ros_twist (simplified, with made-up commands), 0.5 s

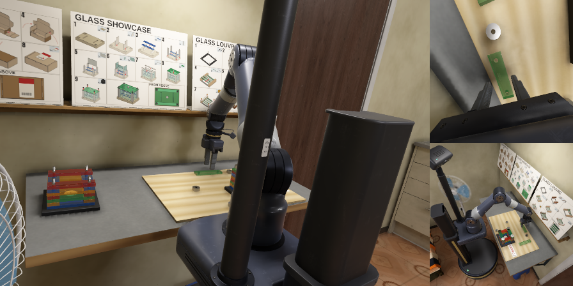R 560 -167 52, 1 0 -100, -100 8 -1, 44. Base. Camera -428 488 463, 80 -54 -26, -52 -84 14

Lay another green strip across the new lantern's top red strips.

twist: {linear: {x: -0.005, y: 0.002, z: -0.047}, angular: {x: 0.00, y: 0.00, z: 0.00}}
gripper: {position: 0.044}
cmd_vel: {linear: {x: 0.000, y: 0.000}, angular: {z: 0.000}}
